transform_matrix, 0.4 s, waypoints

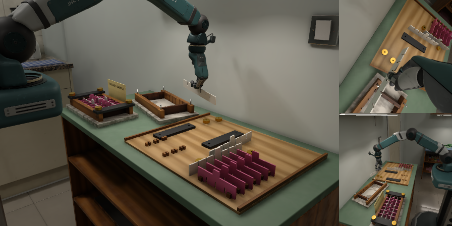R 699 21 969, 12 58 -80, -24 -77 -59, 0, tips 35 59 115, 19 44 118, 5 40 110. Base. Camera -95 -826 1254, 58 74 -33, 78 -62 -1
matrix: 0.965 -0.235 0.118 0.699 -0.259 -0.771 0.582 0.021 -0.046 -0.592 -0.805 0.969; gripper: 0.000; thumb: 0.035 0.059 0.115; index: 0.019 0.044 0.118; middle: 0.005 0.040 0.110
base: 0.000 0.000 0.000

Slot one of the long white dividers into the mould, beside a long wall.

matrix: 0.948 -0.310 0.079 0.700 -0.300 -0.776 0.555 0.141 -0.110 -0.549 -0.828 0.968; thumb: 0.031 0.064 0.112; index: 0.020 0.041 0.116
